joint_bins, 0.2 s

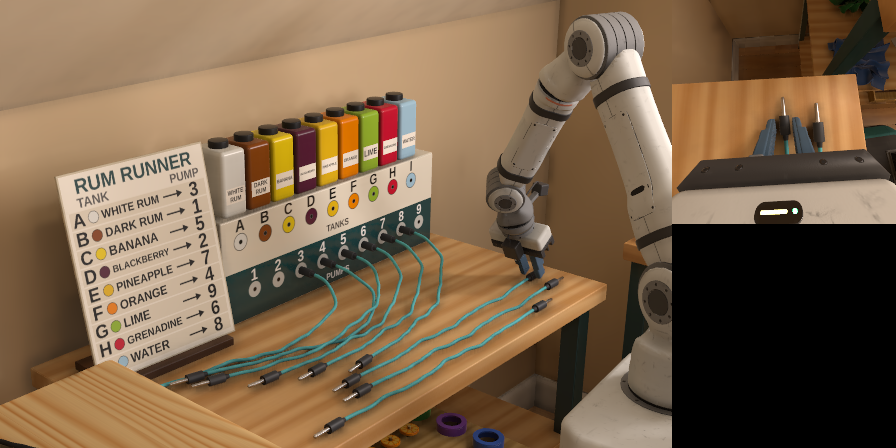R joints 25 28 121 -58 34 118, 452 -301 24, -5 -50 -87, -100 7 1, 23. Torso joints 389. Base. Camera -349 1429 799, 56 -76 -34, -80 -59 -1

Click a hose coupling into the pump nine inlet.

128 130 128 126 127 130 54 128 128 128 128
